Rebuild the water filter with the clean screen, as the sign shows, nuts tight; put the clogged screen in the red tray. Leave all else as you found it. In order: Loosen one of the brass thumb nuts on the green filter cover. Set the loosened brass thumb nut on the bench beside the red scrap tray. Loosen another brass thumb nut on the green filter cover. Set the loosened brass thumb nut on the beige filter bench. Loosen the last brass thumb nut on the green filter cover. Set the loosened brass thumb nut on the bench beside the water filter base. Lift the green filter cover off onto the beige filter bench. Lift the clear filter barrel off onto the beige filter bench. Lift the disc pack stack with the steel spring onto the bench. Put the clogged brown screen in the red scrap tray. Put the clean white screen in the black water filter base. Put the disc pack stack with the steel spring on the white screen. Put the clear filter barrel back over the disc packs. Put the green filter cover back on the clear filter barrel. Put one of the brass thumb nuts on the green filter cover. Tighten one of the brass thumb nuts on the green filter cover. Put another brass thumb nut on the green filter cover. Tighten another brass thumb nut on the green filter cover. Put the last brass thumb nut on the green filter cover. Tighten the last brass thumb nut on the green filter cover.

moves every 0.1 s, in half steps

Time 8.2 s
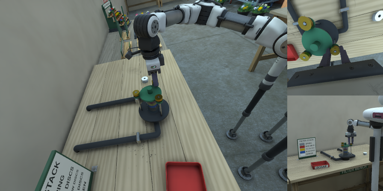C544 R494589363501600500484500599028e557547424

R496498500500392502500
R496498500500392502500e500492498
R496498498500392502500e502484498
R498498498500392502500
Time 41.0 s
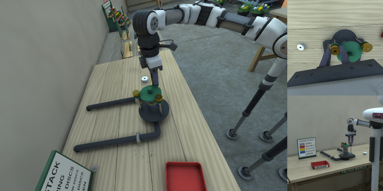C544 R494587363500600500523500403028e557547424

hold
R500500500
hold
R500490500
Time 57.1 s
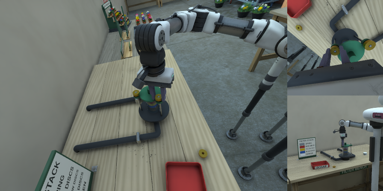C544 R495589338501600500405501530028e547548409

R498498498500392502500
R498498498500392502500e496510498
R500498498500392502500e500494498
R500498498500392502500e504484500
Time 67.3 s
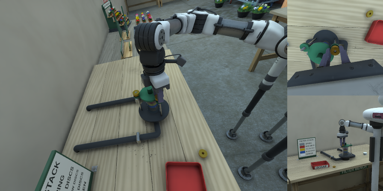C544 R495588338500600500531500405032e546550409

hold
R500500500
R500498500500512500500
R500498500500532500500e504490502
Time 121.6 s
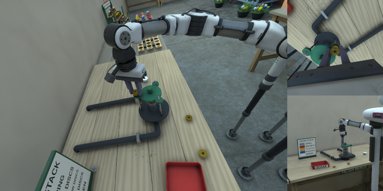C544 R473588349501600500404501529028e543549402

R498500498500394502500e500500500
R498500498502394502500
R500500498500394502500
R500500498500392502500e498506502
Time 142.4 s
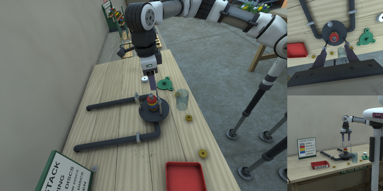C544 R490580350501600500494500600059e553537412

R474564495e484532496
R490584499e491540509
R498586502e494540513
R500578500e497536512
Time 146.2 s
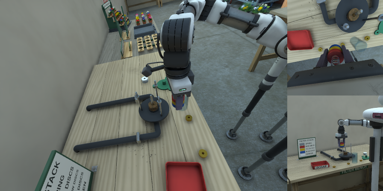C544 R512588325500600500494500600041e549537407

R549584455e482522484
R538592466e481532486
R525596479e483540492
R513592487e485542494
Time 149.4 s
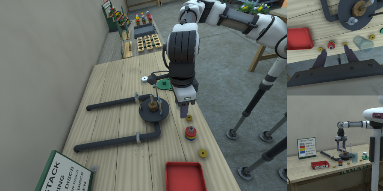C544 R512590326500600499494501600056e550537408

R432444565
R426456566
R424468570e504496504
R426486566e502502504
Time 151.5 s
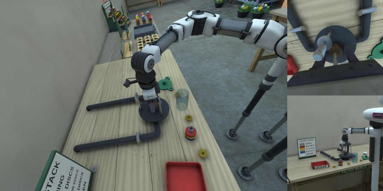C544 R486612350500600500494500600051e549553415

hold
R500500500500500500460
R500500500500500500490
R500500500500500500490
R500500500500500500490
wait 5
R500474500e502482498
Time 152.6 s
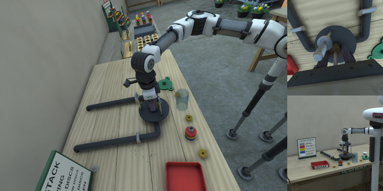C544 R486612350500600500494500600041e549553415

R500446500e504468496
R500426500e505460492
R502422500
R502416500
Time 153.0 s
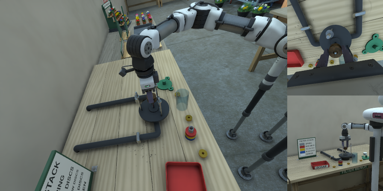C544 R486596350500600500494500600041e550545413

R500416500
R500418496e504458482
R501422488e502458478
R508440465e495468469
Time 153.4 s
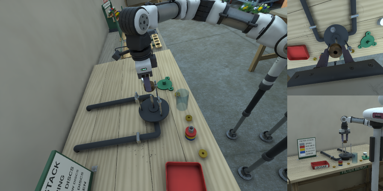C544 R487579348500600499494501600041e551537410

R515464437e486478460
R520492414e479490451
R524514398e474498445
R524532394
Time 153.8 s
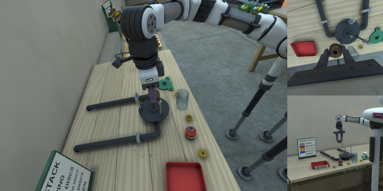C544 R491578328500600500494500600041e547534400

R524540398
R521544400
R521548400e475516435
R523550402e479516435
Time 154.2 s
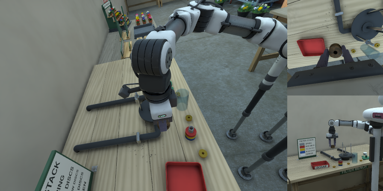C544 R496588306500600500494500600041e541538386

R523550402e480520429
R521554404e482526428
R521556404e486526426
R521554406
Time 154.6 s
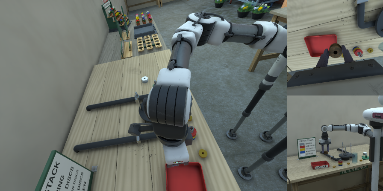C544 R501600285500600500494500600041e537543370

R520554408
R517550419
R516542433
R511530453e503514458
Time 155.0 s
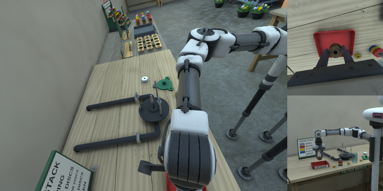C544 R504610269500600500494500600041e536550355

R508518469e503506472
R504508484e502502486
hold
hold
hold
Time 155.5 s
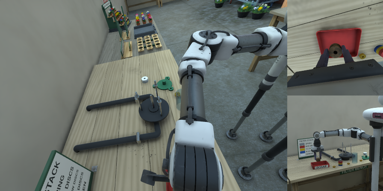C544 R505612266500600500494500600041e536551351

R505514511
R508530517
R506542515
R503546506
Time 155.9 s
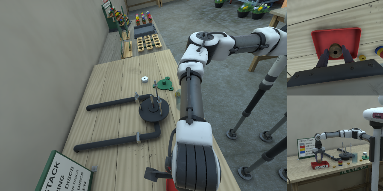C544 R506617269500600500494500600041e535553354

R502542502
R500534500e498512498
R500524500
R500518500
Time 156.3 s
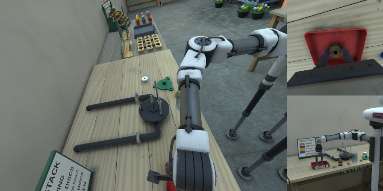C544 R506625269500600500494500600041e535557354

hold
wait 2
R500500500500500500516
hold
hold
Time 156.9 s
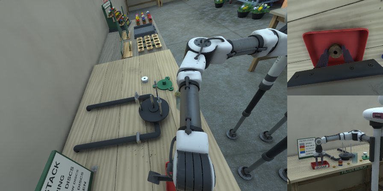C544 R506626269500600500494500600045e535557354

hold
hold
hold
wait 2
R500478500
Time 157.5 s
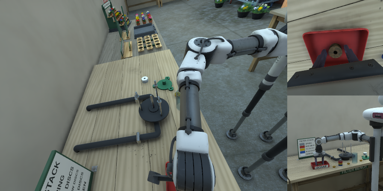C544 R506626269500600500494500600057e535557354

R502454502
R506438519
R510434539e503456543
R517440566e504456571
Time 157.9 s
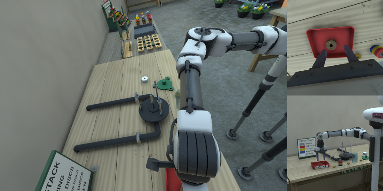C544 R508612275500600500494500600057e535551359

R527450586500500500503e506462589
R529462598e511470602
R529470602e518474605
R526476606e524480605
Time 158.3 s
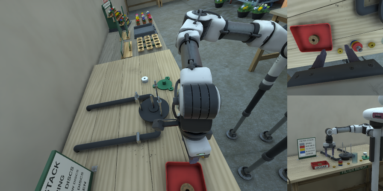C544 R514604296499600499494500600060e538544380

R524480605e529484600
R518482609e535488599
R512486610e541492597
R506490609e546496594
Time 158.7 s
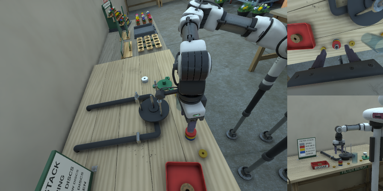C544 R517600319499600499494501600060e545541402

R502492609502500498503e548500588
R496492610e553502584
R490494610e554508578
R482496609e554508571
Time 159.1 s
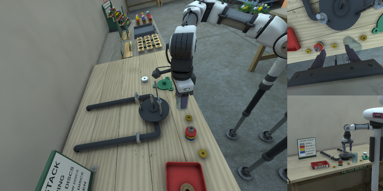C544 R516599343500600500494500600063e557542421

R476500606e553510562
R470500605e550512554
R464502605e545512545
R458504602e538512537
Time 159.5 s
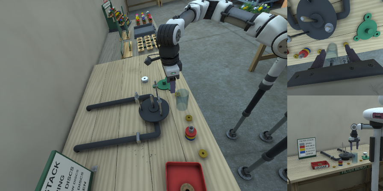C544 R509599366500600500494500600063e568544433

R455506600500500500503e531514530
R451508597e524516523
R447510597e516514516
R443512592
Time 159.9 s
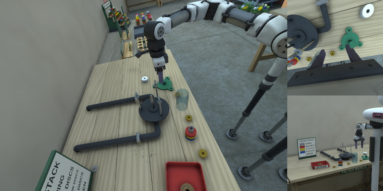C544 R499601387500600499494501600066e573548438

R440514590
R438518588
R436522587e481514490
R434528583
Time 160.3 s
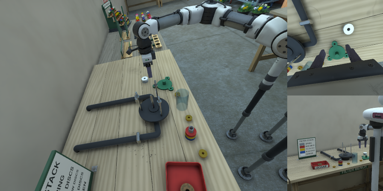C544 R486605406501600499494501600066e571552437

R437534577
R447540562
R460544548502500502500
R477538528
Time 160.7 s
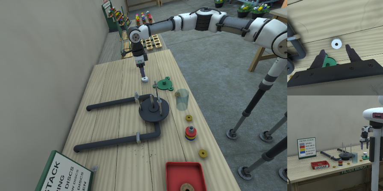C544 R476614419501600499494501600066e565558434

R489528511
R496516502
hold
R500500500
hold
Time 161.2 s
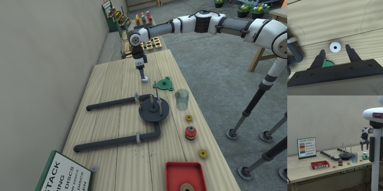C544 R475617420500600500494500600066e564560434

R500502500500500500491e502494500
R504516498e502498502
R506528499500500500490
R506536499
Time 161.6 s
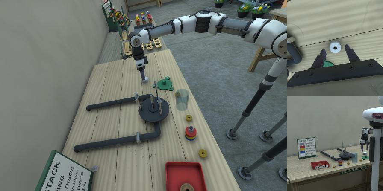C544 R476620420500600500494500600056e565560434

R504536498
R502528500
R500520500
hold
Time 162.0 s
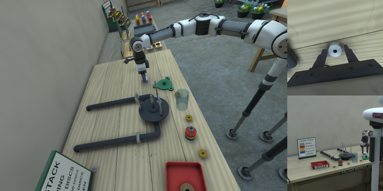C544 R476627420500600500494500600056e565564435

hold
hold
hold
R498500500500500500460
R498500500500500500460
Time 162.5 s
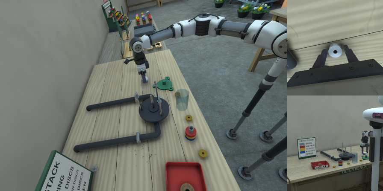C544 R476627420500600500494500600056e565564435

R500500500500500500460
hold
R500500500500500500460
R500500500500500500490
R500500500500500500490
R500500500500500500490
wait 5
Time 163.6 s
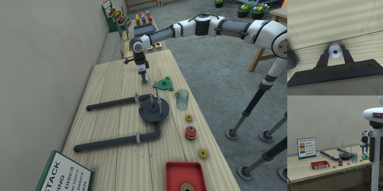C544 R476627420500600500494500600041e565564435

R500476498
R501448494
R504424478e500458496
R506416460e497450492
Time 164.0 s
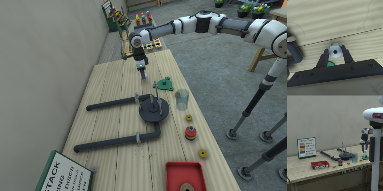C544 R477617418500600500494500600041e565559434

R508414445e497454490
R512418433e492458485
R512426425e492460483
R513432421e488462479
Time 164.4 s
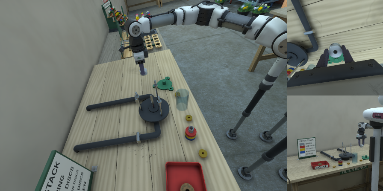C544 R479599404500600500494500600041e564549432

R513436417e483464474
R514442413e483468472
R514446411e483468470
R514450409e480470466
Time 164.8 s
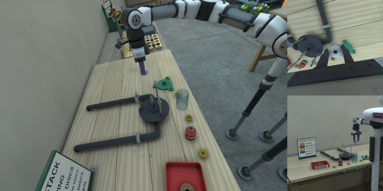C544 R481586385500600500494500600041e561542426

R515452405e476472461
R515460403e476476459
R515468401e473480455
R515478403e473484455
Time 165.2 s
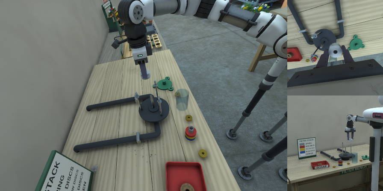C544 R484577364500600500494500600041e556537417

R514500415e476496463
R511522435e481506474
R504544462e487518490
R502554484e492524503
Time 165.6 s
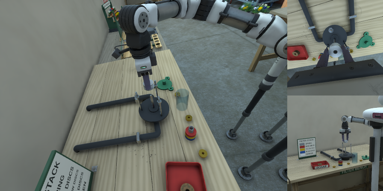C544 R486581350500600500494500600041e551537411

R500548496e497524510
R500532500e499512506
R500514502e500506504
hold
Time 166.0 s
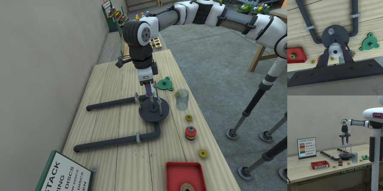C544 R486588350500600500494500600041e551541412

hold
hold
R500510500
R500522500
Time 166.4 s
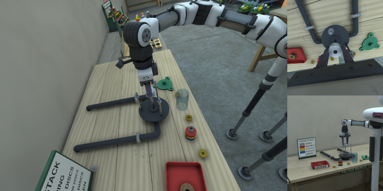C544 R487590350500600500494500600041e551541412

R500532500
R500536500
R500544500
R500552500e497522506
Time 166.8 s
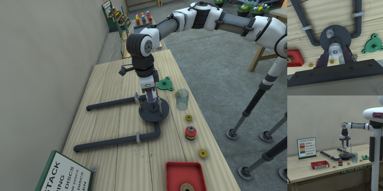C544 R487599349500600500494500600041e550545413

R500554500e498518504
R500550500
R500544500
R498536500
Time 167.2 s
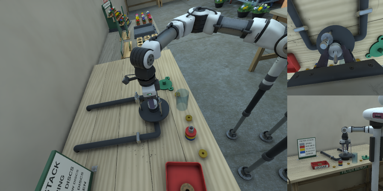C544 R486609350500600500493500600041e549550414

R500526500
R500518500
hold
R500502500
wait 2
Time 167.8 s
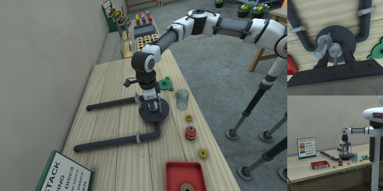C544 R487612350500600500494500600041e549552415

R500502500500502500516
hold
R500502500500500500500
hold
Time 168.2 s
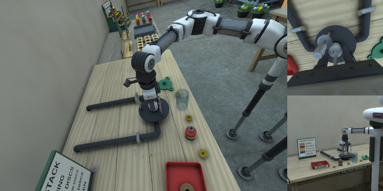C544 R487612350500600500494500600048e549552415

hold
hold
hold
hold
R500478500
